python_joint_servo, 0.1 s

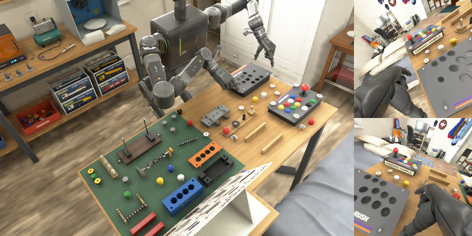R joints 86 28 -85 135 39 -89 110, 391 20 869, 3 36 -93, 100 1 4, 71, tips 15 -12 123, 15 105 124, 6 44 74, -10 40 66, -21 39 59. L joints 85 95 -80 141 60 -59 57, 381 316 873, 4 -10 -99, -100 -1 -4, 71, tips 16 12 123, 16 -104 124, 6 -44 74, -10 -40 67, -22 -39 59. Torso joints 197. Base. Camera 1110 -812 1735, -59 39 -70, 63 77 -10
right.servo_j([1.500, 0.490, -1.483, 2.356, 0.675, -1.556, 1.918])
right.gripper.move(0.071)
right.move_thumb(0.015, -0.012, 0.123)
right.move_index(0.015, 0.105, 0.124)
right.move_middle(0.006, 0.044, 0.074)
right.move_ring(-0.010, 0.040, 0.066)
right.move_little(-0.021, 0.039, 0.059)
left.servo_j([1.492, 1.655, -1.390, 2.459, 1.049, -1.023, 0.999])
left.gripper.move(0.071)
left.move_thumb(0.016, 0.012, 0.123)
left.move_index(0.016, -0.104, 0.124)
left.move_middle(0.006, -0.044, 0.074)
left.move_ring(-0.010, -0.040, 0.067)
left.move_little(-0.022, -0.039, 0.059)
torso.move(0.197)
base.move(0.000, 0.000, 0.000)

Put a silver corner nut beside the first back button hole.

right.servo_j([1.531, 0.495, -1.438, 2.366, 0.738, -1.576, 1.904])
right.gripper.move(0.072)
right.move_thumb(0.015, -0.013, 0.123)
right.move_middle(0.006, 0.043, 0.074)
left.servo_j([1.523, 1.663, -1.341, 2.453, 1.132, -1.062, 0.957])
left.gripper.move(0.072)
left.move_thumb(0.015, 0.012, 0.123)
left.move_index(0.016, -0.105, 0.123)
left.move_little(-0.021, -0.039, 0.059)
